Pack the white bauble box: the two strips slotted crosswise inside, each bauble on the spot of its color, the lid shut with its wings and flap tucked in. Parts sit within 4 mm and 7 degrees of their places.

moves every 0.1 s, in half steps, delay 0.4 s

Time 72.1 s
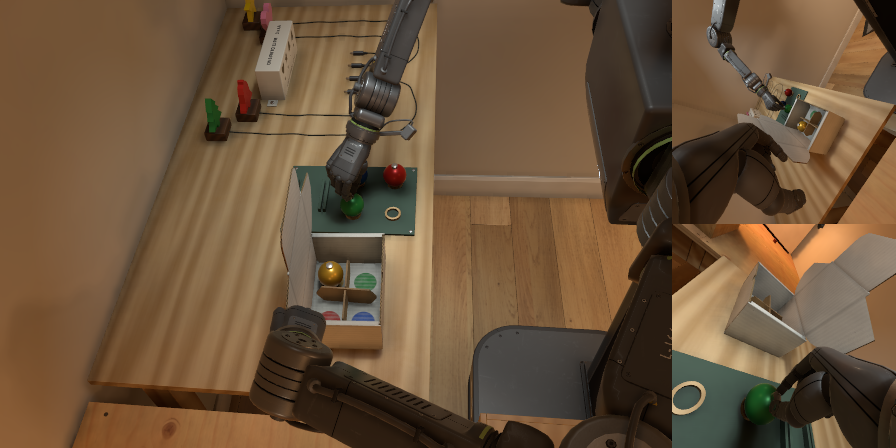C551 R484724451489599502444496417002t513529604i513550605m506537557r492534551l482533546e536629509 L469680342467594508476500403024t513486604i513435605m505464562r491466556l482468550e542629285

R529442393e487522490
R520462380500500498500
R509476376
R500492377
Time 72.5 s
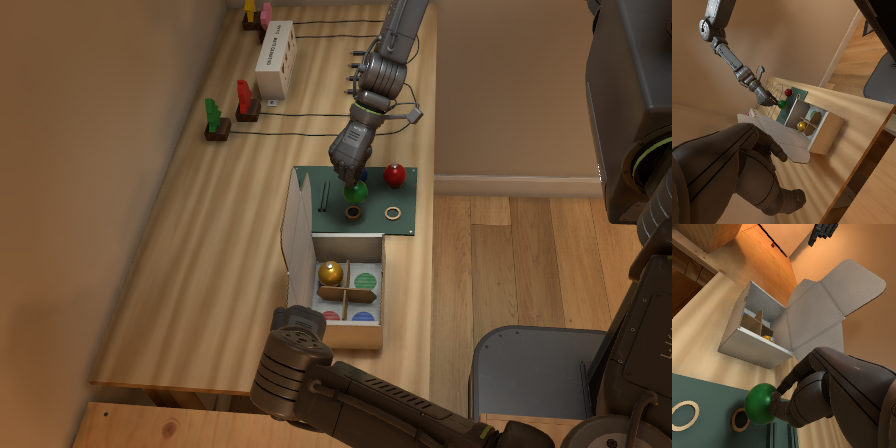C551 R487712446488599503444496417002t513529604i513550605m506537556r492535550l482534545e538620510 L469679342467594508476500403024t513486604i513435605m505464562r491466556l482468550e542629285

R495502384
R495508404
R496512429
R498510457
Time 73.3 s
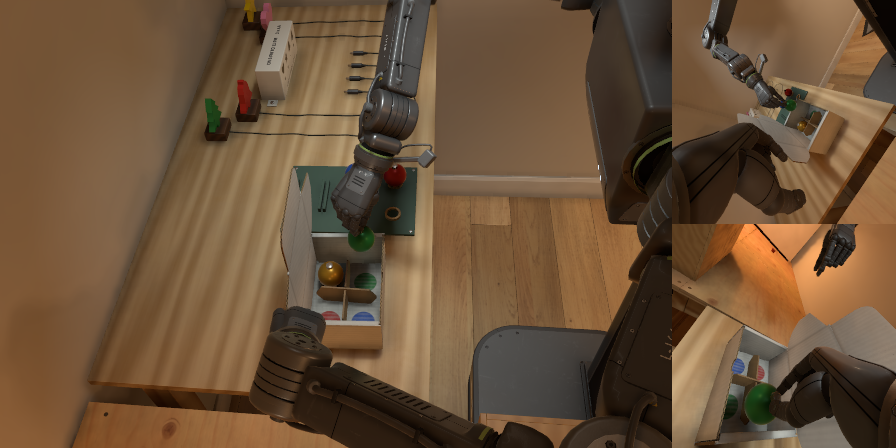C551 R488707412490599503444497417002t513529604i513550605m506537556r492535550l482534545e525631494 L469680342467594508476500403024t513486604i513435605m505464562r491466556l482468550e542628285

R504514503
R503532504498500500500
R503552504e499536494
R503564504
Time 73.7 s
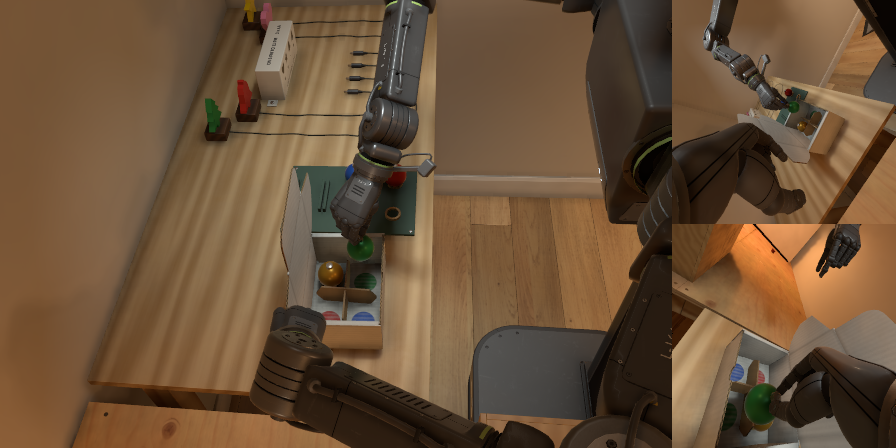C551 R488708410489599503444496417002t513529604i513550605m506537556r492535550l482534545e525631493 L469679342467594508476500403024t513486604i513435605m505464562r491466556l482468550e542628285

R504572503
R504574503
R504566503
R504554503
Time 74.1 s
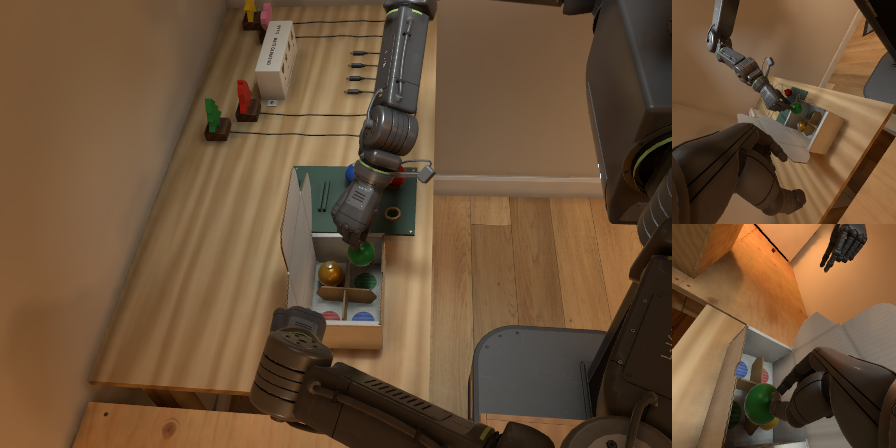C551 R488714411490599502444496417002t513529604i513550605m506537556r492535550l482534545e525636493 L469680342467594508476500403024t513486604i513435605m505464562r491466556l482468550e542628285

R502540502
R502528500
hold
hold
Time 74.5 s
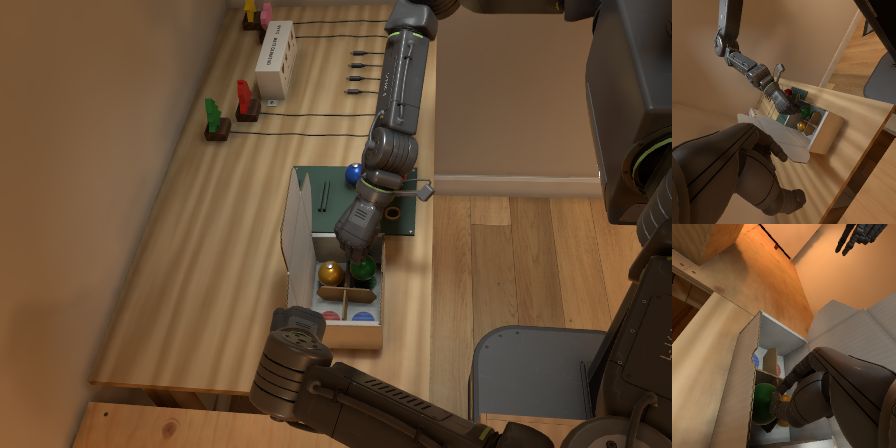C551 R488726411490599502444496417002t513529604i513550605m506537556r492535550l482534545e526645491 L469679342467594508476500403024t513486604i513435605m505464562r491466556l482468550e542629285

R502500502
hold
hold
Rt500503499i500497499
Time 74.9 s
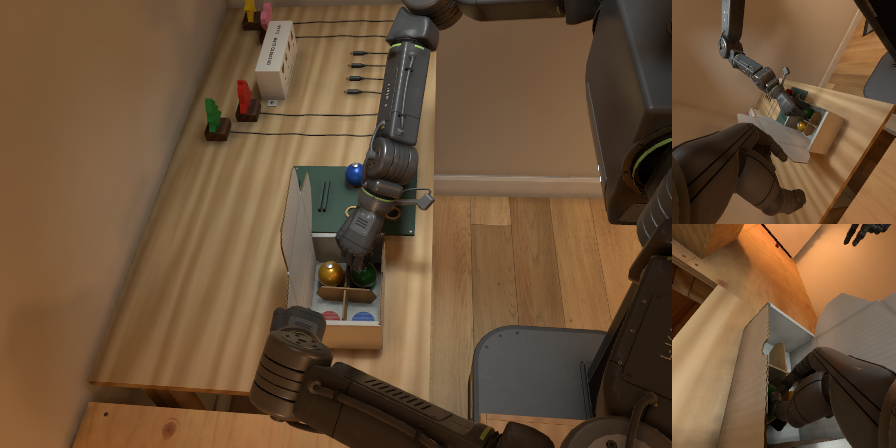C551 R488729411490599502444496417002t513529604i513550605m506537556r492535550l482534545e526648490 L469680342467594508476500403024t513486604i513435605m505464562r491466556l482468550e542629285

Rt501500500i500499500
Rt500499500i500501500
Rt500498500i500502500
Rt500498500i500503500
Rt500497500i500503500
Rt500496500i500504500m500500502r500500502l500500501
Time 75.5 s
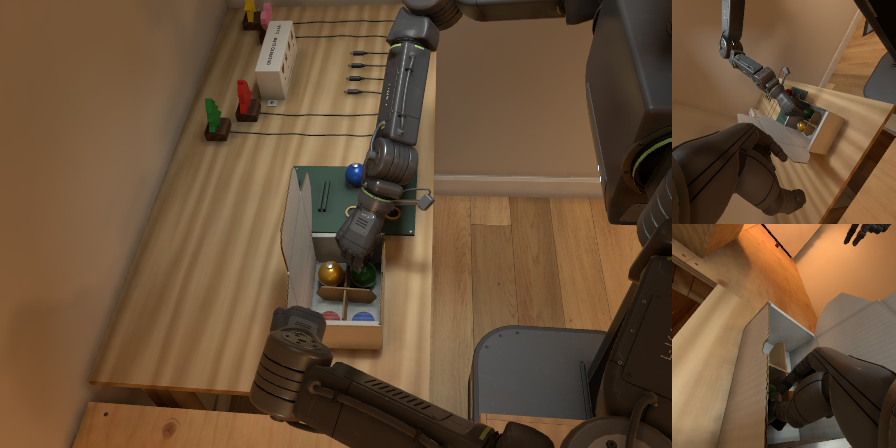C551 R488729411490599502444496417004t513528604i513551605m506537556r492535550l482534545e526648491 L469680342467594508476500403024t513486604i513435605m505464562r491466556l482468550e542629285

Rm500501503r500499504l500500502
hold
Ri499501500m499501503r500499503
R504490501r500500502l500500501
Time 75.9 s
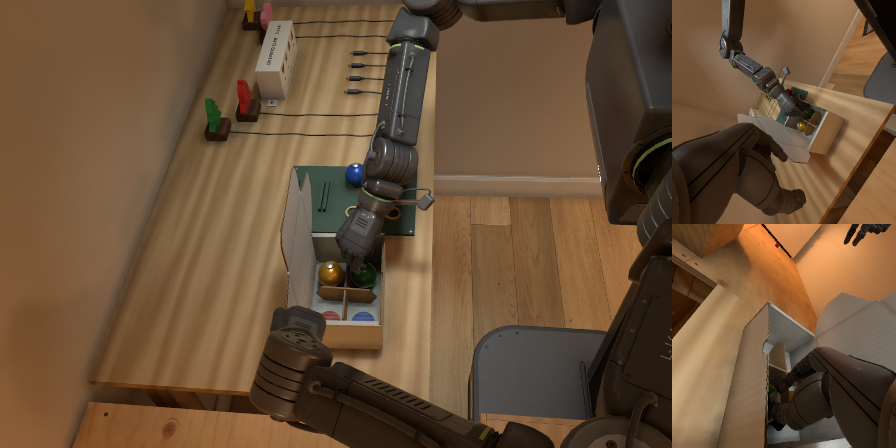C551 R488729411490599502444496417008t513525604i513554605m506537556r492535550l482534545e526648491 L469680342467594508476500403024t513486604i513435605m505464562r491466556l482468550e542629285

R504474501l500500501
R503448504m500500501r500500501l500500501
R502420512498500498500m500500501r500500501l501499502e496430518
R505414541497500496500e507414537
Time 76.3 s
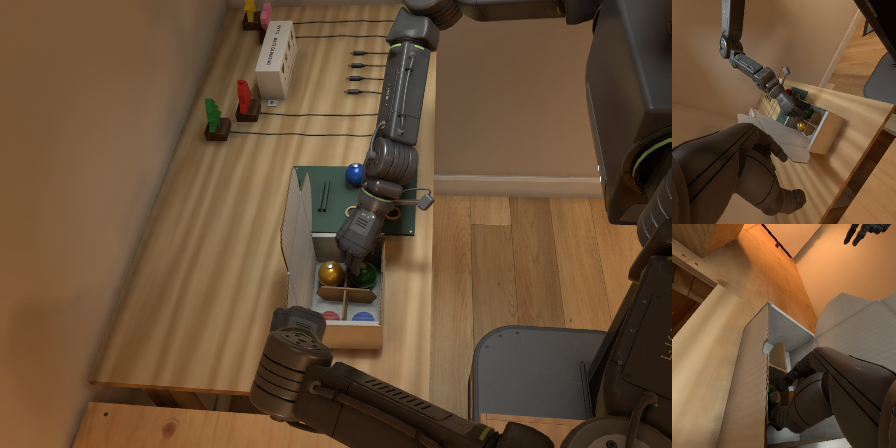C551 R488729411490599502444496417011t513523604i513556605m505538560r492533554l482534547e526648491 L469680342467594508476500403024t513486604i513435605m505464562r491466556l482468550e542629285

R507430582495500493500m500500501e524412558
R508456618495500491500
R505478642495500491500e551424573
R501492639495500491500m500499501e547434559
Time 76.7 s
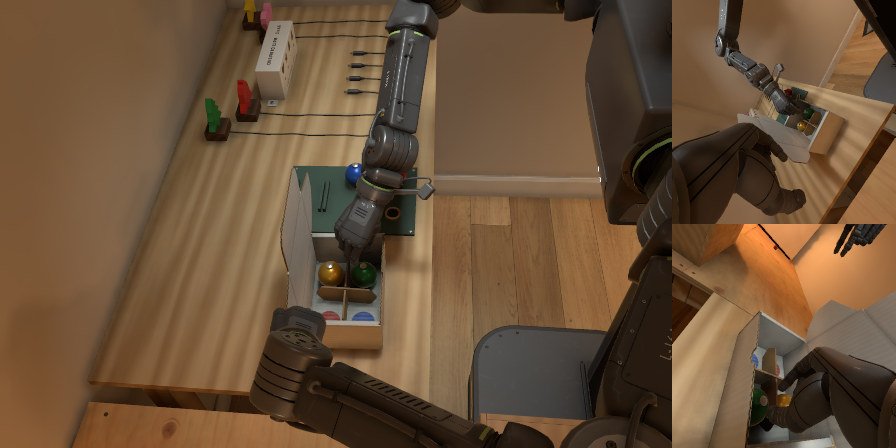C551 R488717414491600501444496417011t513523604i512556605m505538561r492534555l482533549e526639494 L469680342467594508476500403024t513486604i513435605m505464562r491466556l482468550e542629285

R498498623495500493500e535444539
R494502604e520446517
R489504597m500500501e528478528
R487506609500502498500
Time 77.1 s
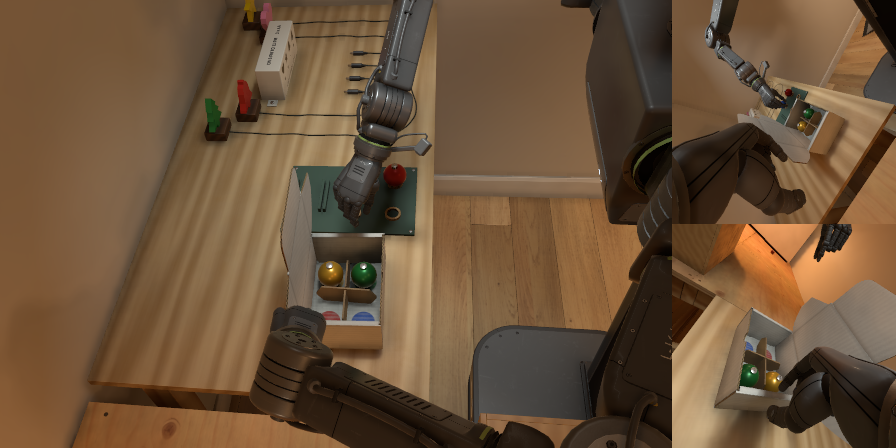C551 R489714434495600498444496417011t513523604i512556605m505537561r492534556l482533550e533628505 L469679342467594508476500403024t513486604i513435605m505464562r491466556l482468550e542628285

R487508625499500496500
R491510640
R494518636497498496500
R496538604
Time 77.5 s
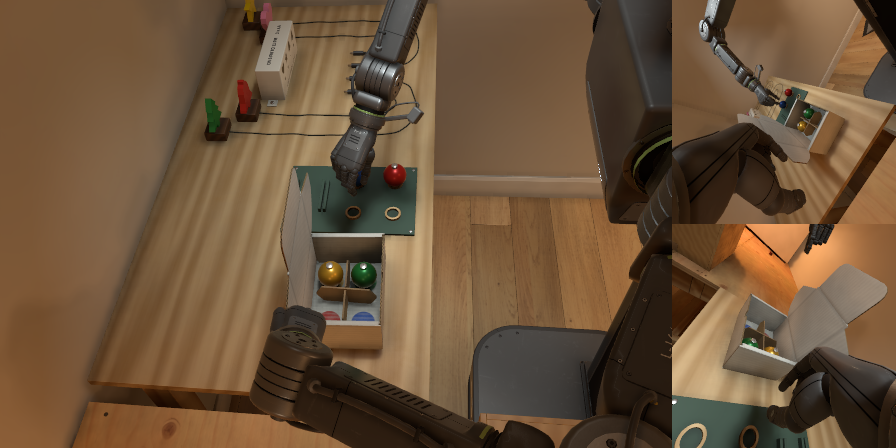C551 R487714448496600497444496418011t513523604i512556605m505537562r492534556l482533550e539623511 L469680342467594508476500403024t513486604i513435605m505464562r491466556l482468550e542628285

R498558562e514554504
R498564526e495546491
R501556508500500500500e489534488
R502536502
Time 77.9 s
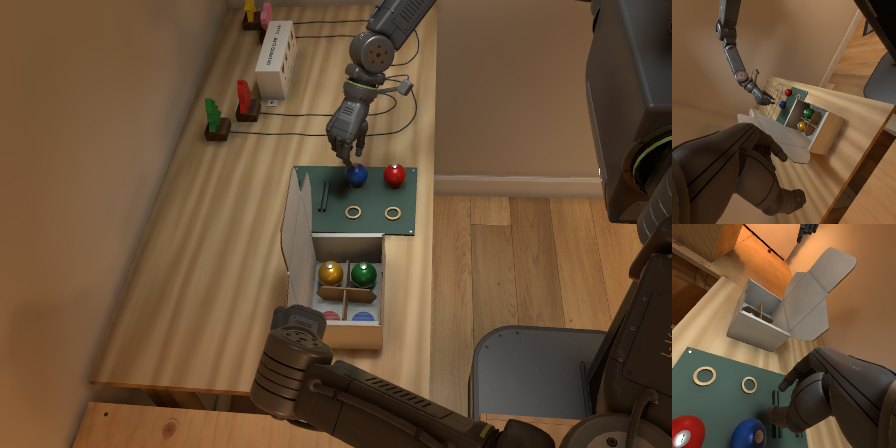C551 R486717469499600496444496417011t513523604i512556605m505537562r492534556l482533550e553636522 L469679343467594508476500403024t513486604i513435605m505464562r491466556l482468550e542628285

hold
hold
hold
hold
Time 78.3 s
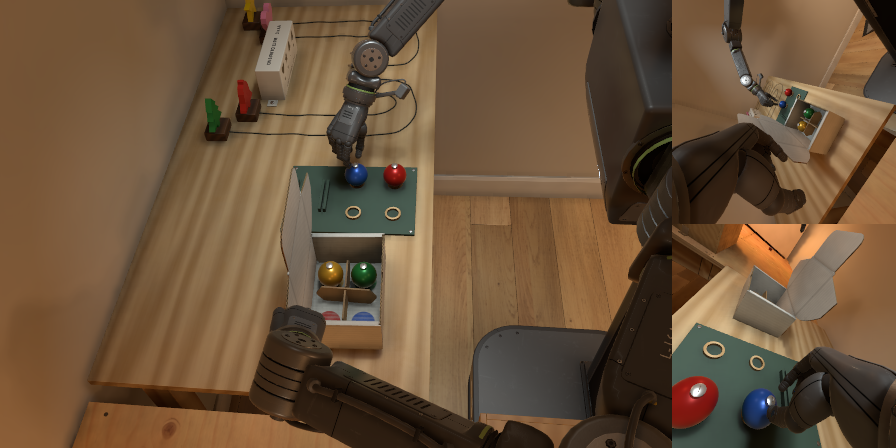C551 R485726473500600495444496417011t513523604i512556605m505537562r492534556l482533550e552642521 L469680342467594508476500403024t513486604i513435605m505464562r491466556l482468550e542629285

hold
hold
R502498498
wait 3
R502502498t500503500i500497500
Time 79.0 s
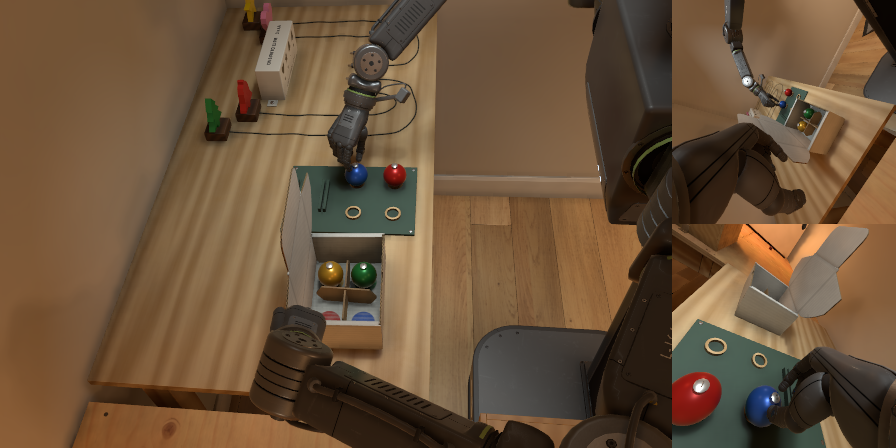C551 R485727472499600496444496417011t513523604i512556605m505537562r492534556l482533550e552642521 L469679342467594508476500403024t513486604i513435605m505464562r491466556l482468550e542629285

R502504498t500504500i501495500
R502506500t500504500
Rt500504500i501495500
R502500500t500504500i500495500
Ri500495500
Rt500501499i500498499
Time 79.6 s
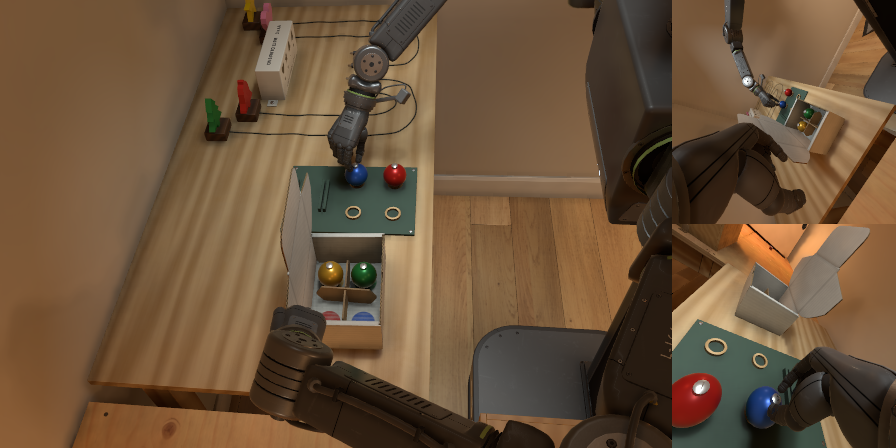C551 R485728472499600496444496417006t513526604i513552605m505537563r492534556l482533550e552643521 L469679342467594508476500403024t513486604i513435605m505464562r491466556l482468550e542629285

Rt500506498i501494498m500500498r500500498l500500499
Rm500500497l500500498
Rt501507498r500500497
R502490500m500500497l500500498
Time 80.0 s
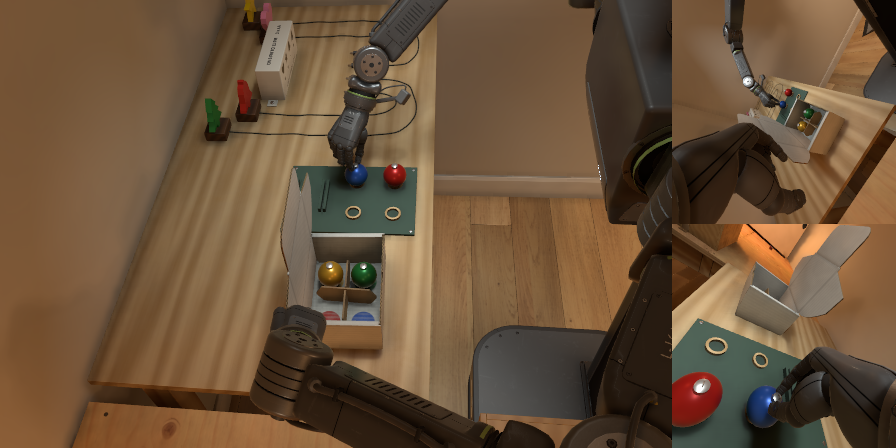C551 R485728472499600496444496417003t513527605i513549606m505537563r492534556l482533550e552643521 L469679342467594508476500403024t513486604i513435605m505464562r491466556l482468550e542629285

R502474500500500502500m500500497r500500498l500500498
R502446498i501494498r500500498
R505418495
R506406473m500500498r500501498l500501499e503440508
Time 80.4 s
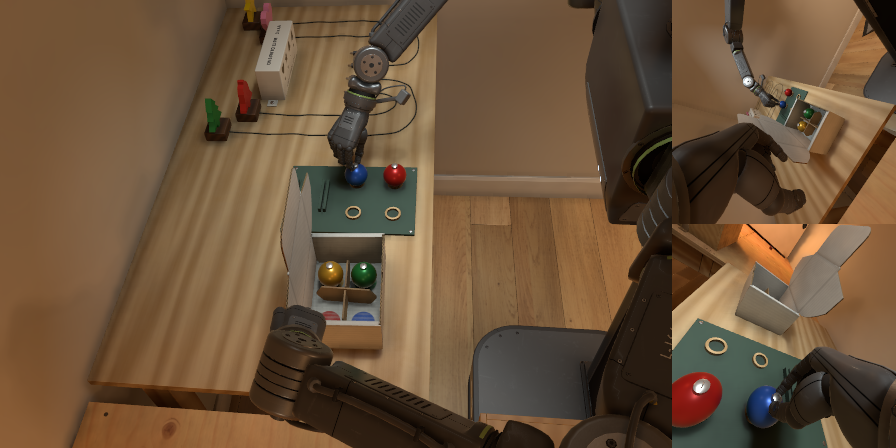C551 R485727472499600495444496417002t513528604i513549606m505537559r492534553l482533547e552643521 L469679342467594508476500403024t513486604i513435605m505464562r491466556l482468550e542629285

R511414435e484436496
R516436399e463442477
R519454375e452460469
R520466364e447482463
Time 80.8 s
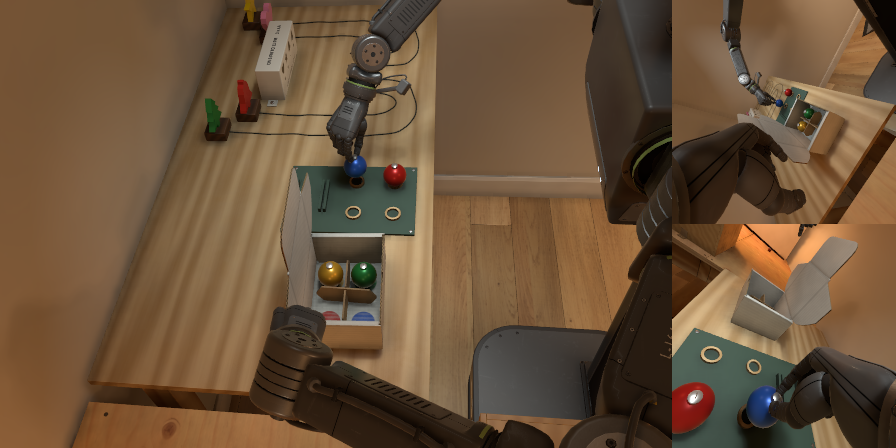C551 R485717471498600495444495418002t513528604i513549605m505537557r492534551l482533546e554637523 L469679342467594508476500403024t513486604i513435605m505464562r491466556l482468550e542629285

R521472360e441496456
R519474357
R513478356
R507486356
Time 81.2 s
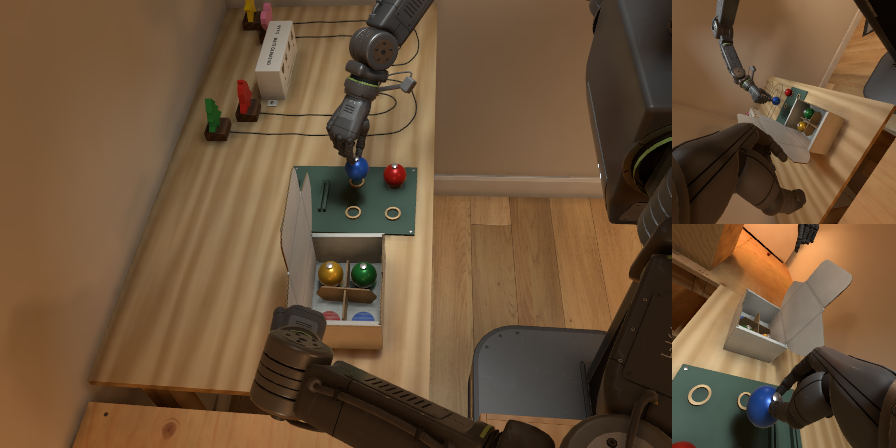C551 R487709454499600496444496417002t513528604i513549605m505537556r492534550l482534545e548629519 L469680342467594508476500403024t513486604i513435605m505464562r491466556l482468550e542629285

R501492357
R497496356
R495498356e431528398
R495498360e438524395
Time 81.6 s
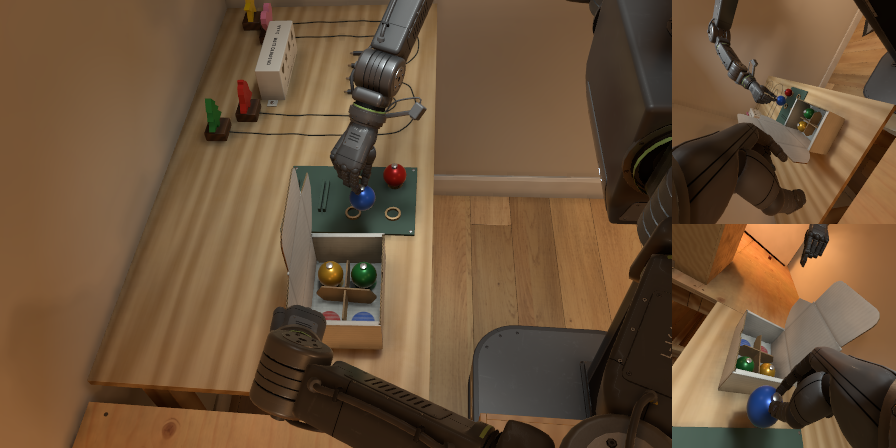C551 R489705431499600496444496417002t513528604i513549605m505537556r492534550l482534545e537630510 L469679342467594508476500403024t513486604i513435605m505464562r491466556l482468550e542628285

R492502366e444524390
R492506382
R493514406
R494512439
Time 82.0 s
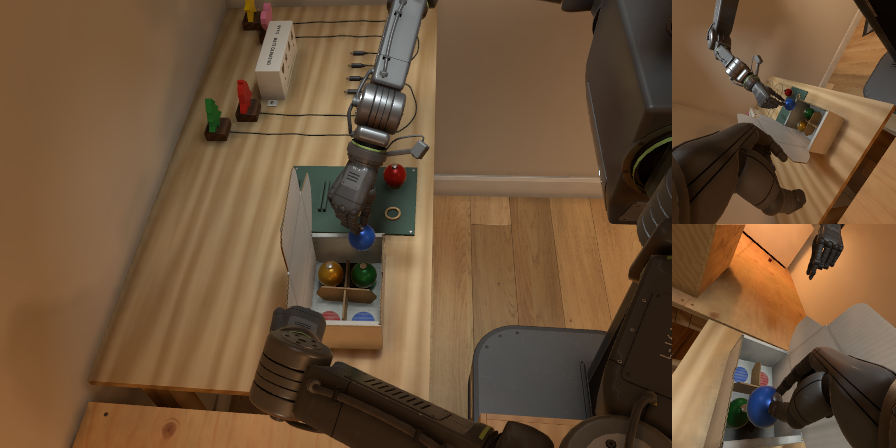C551 R488705408499600496444496417002t513528604i513549605m505537556r492534550l482534545e526634494 L469680342467594508476500403024t513486604i513435605m505464562r491466556l482468550e542628285

R496510467
hold
hold
hold
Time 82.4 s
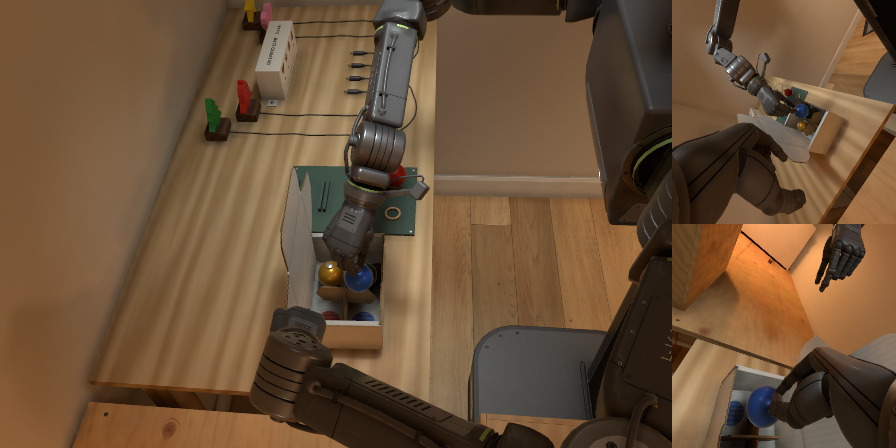C551 R487707391499600496444496417002t513528604i513549605m505537556r492534550l482534545e520638480 L469680342467594508476500403024t513486604i513435605m505464562r491466556l482468550e542628285

hold
hold
hold
R503500504
hold
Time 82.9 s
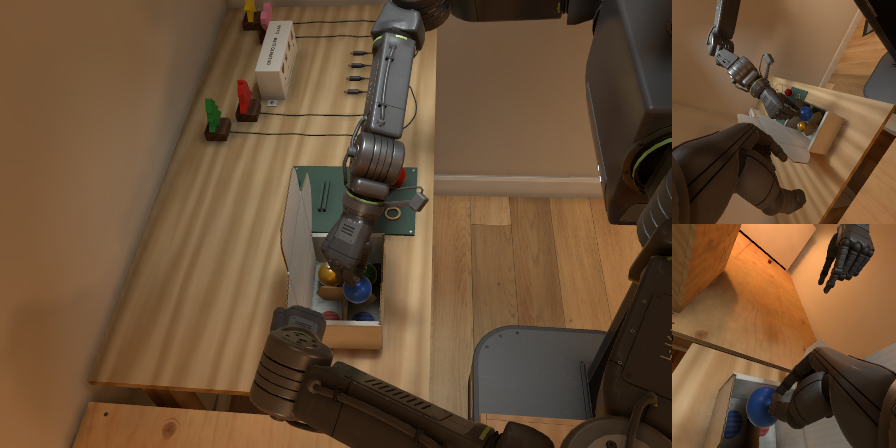C551 R486707389499600495444495417002t513528604i513549605m505537556r492534550l482534545e519639479 L469680342467594508476500403024t513486604i513435605m505464562r491466556l482468550e542628285

R503498504
R503498504
hold
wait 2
R504514501
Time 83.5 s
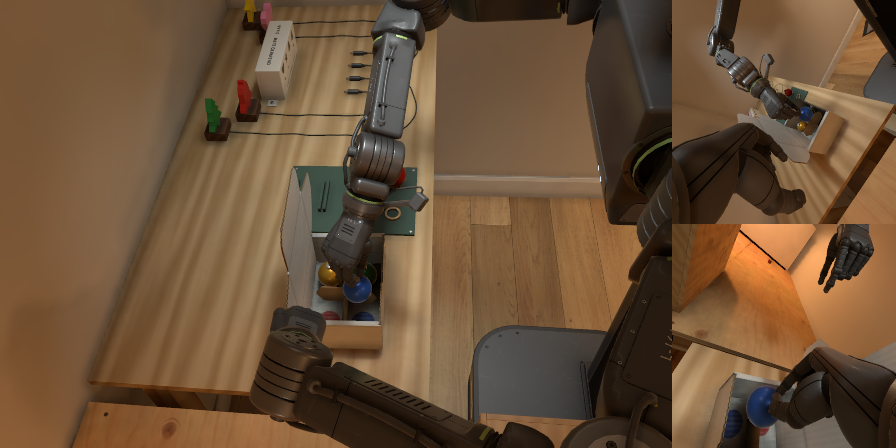C551 R486707390499600495444495417002t513528604i513549605m505537556r492534550l482534545e520639479 L469680342467594508476500403024t513486604i513435605m505464562r491466556l482468550e542628285

R506532499500500498500
R506552499
R506564501
R504572501
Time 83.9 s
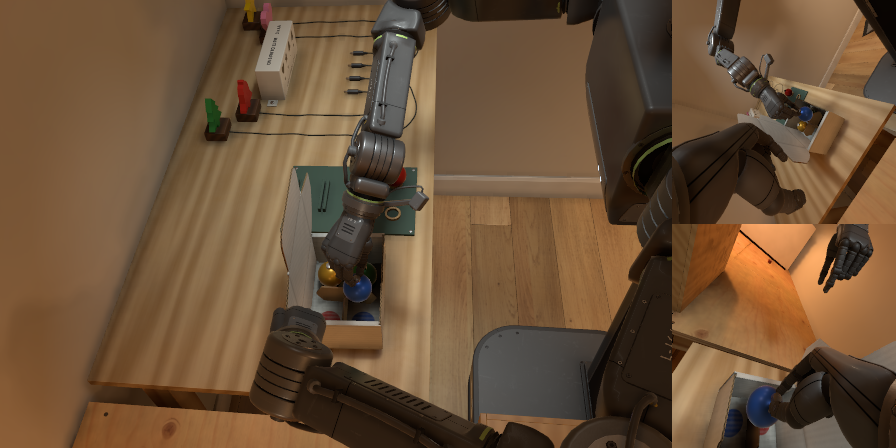C551 R486708390499600495444495417002t513528604i513549605m505537556r492534550l482534545e520639479 L469679342467594508476500403024t513486604i513435605m505464562r491466556l482468550e542628285

R504574503e504544482
R504568503498500500500
R504556503
R504540501
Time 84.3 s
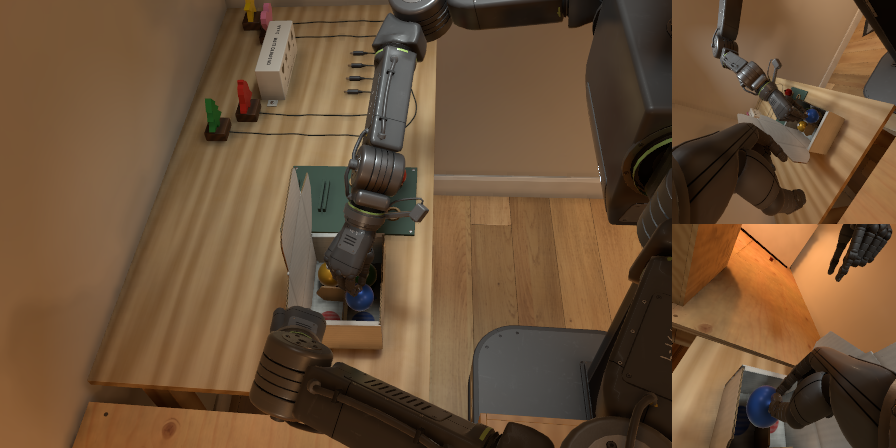C551 R487717389500600496444496417002t513528604i513549605m505537556r492534550l482534545e520646477 L469680342467594508476500403024t513486604i513435605m505464562r491466556l482468550e542628285

R504528503500500500500
hold
hold
R502500500t500505499r500501499
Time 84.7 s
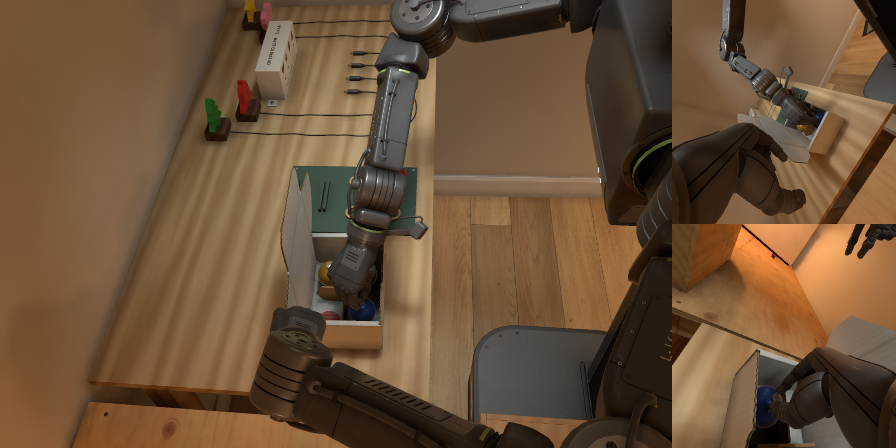C551 R487727389500600495444496417002t513528604i513549605m505537556r492534550l482534545e521651475 L469680342467594508476500403024t513486604i513435605m505464562r491466556l482468550e542629285

hold
hold
hold
Rt500503499i500497499
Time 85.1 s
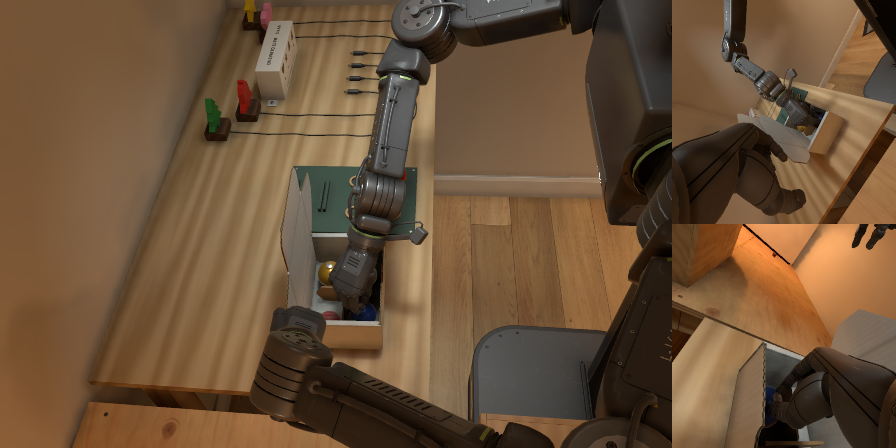C551 R487729390500600495444496417002t513528604i513549605m505537556r492535550l482534545e521653475 L469679342467594508476500403024t513486604i513435605m505464562r491466556l482468550e542629285

Rt501500500i500501500
Rt500499500
Rt500498500i500502500
Rt500497500i500502500
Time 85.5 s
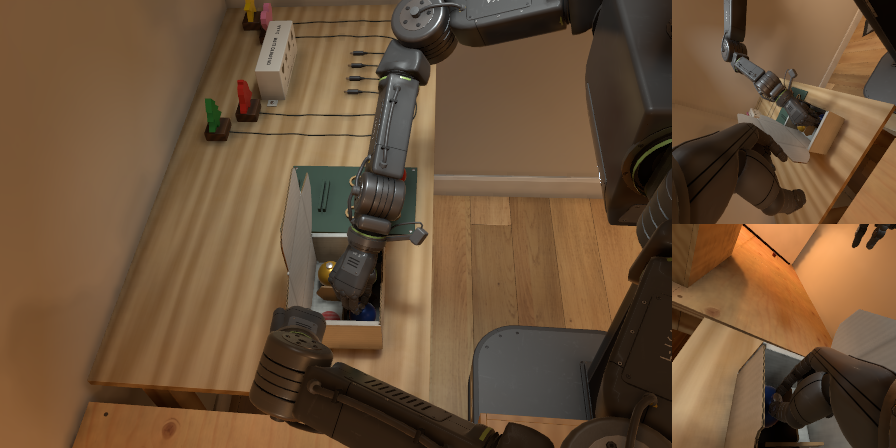C551 R487729389500600495444496417003t512527604i513549605m505537556r492535549l482534545e521653475 L469680342467594508476500403024t513486604i513435605m505464562r491466556l482468550e542629285

Rt500497500i500503500
Rt500497500i499505500m500500502r500500502l500500501
Rm500499503r500500503
Rm500499503
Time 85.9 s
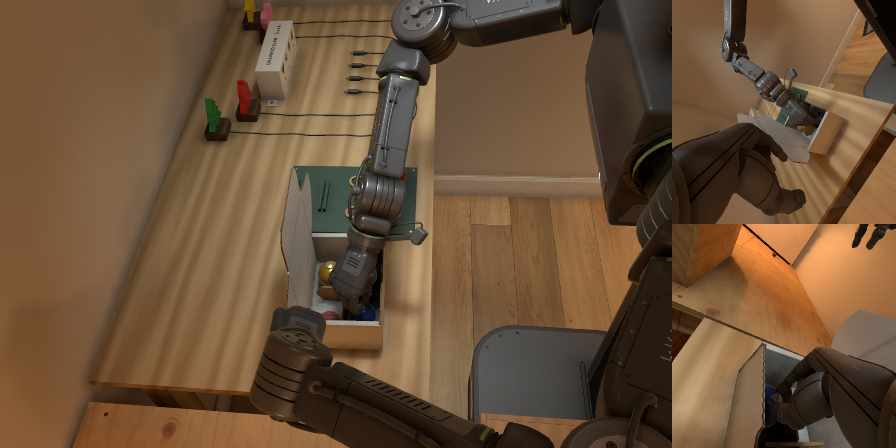C551 R487729389500600495444496417006t513525604i513551605m505537556r492535549l482534545e521653475 L469680342467594508476500403024t513486604i513435605m505464562r491466556l482468550e542629285

Rm500499503l500500501
R502490502i500501500m500500503r500500502l500500501
R502474502m500500502l500500501
R503450508500498502500m500500502l500500501
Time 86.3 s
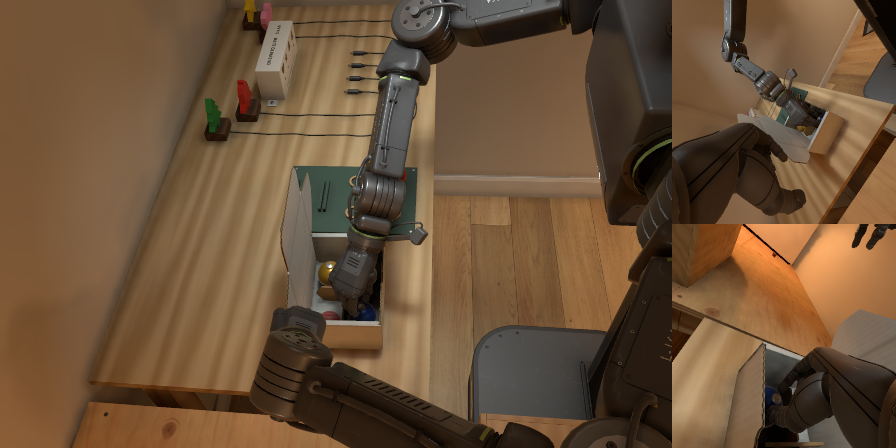C551 R487729389500600495444496417010t512523604i513555605m505536559r492535552l482534546e521653475 L469680342467594508476500403024t513486604i513435605m505464562r491466556l482468550e542629285

R506424519500496502500m500501501r500500501l500500501
R508420547501488508500m500501501r500499502l501499503
R511436584504476517500e514426579
R514460617505464523500l500500501
R516476637506456527500l500500501
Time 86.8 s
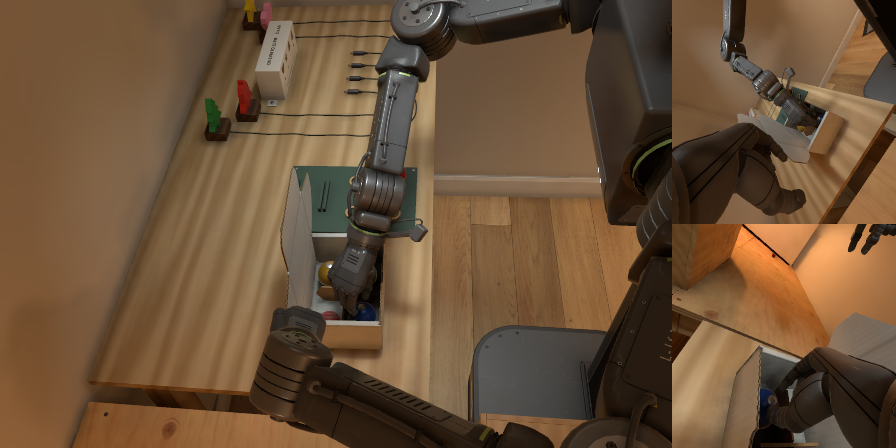C551 R487723390500600495445496417011t512522604i513556605m505536562r492535554l482534548e521649477 L469680342467594508476500403024t513486604i513435605m505464562r491466556l482468550e542629285

R517486646506454527500
R519490646506454529500
R522492634505458525500
R523496612503468521500
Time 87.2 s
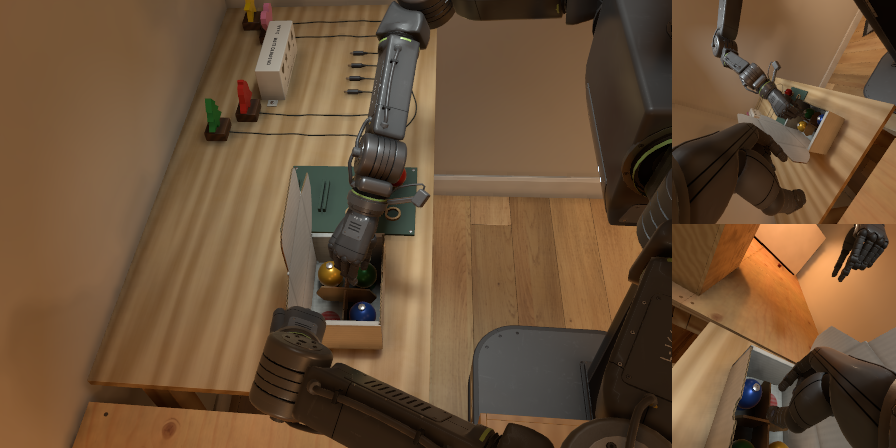C551 R488715403491600496456493410011t512522604i513556605m505537562r492534555l482533550e524638491 L469679342467594508476500403024t513486604i513435605m505464562r491466556l482468550e542628285

R522498592504476515500
R522500578504480513500e518450515
R524502574504480513500l500500499e525468524
R528504574502480512500e539492544
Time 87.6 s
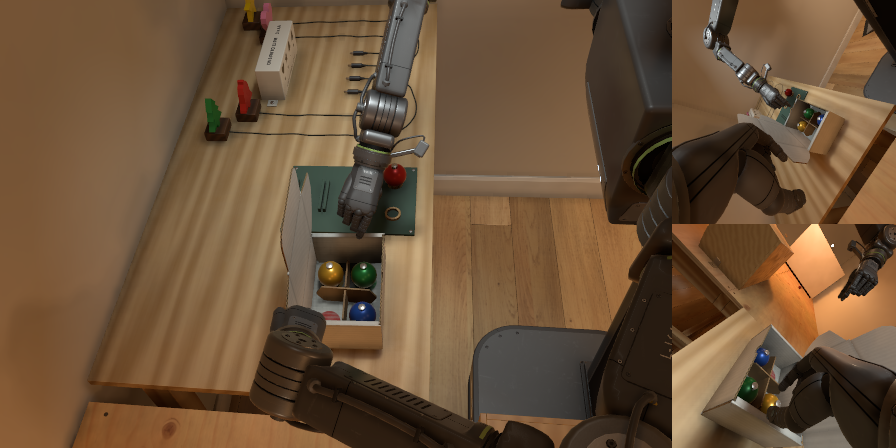C551 R490713424477597495481491402011t512522604i513556605m505537562r492534555l482533551e530624501 L469679342467594508476500403024t513486604i513435605m505464562r491466556l482468550e542629285

R532506577503480510500e551508557
R533506581503480510500e560518565
R539508596504478513500e579524575
R547510613506474517500e598532582
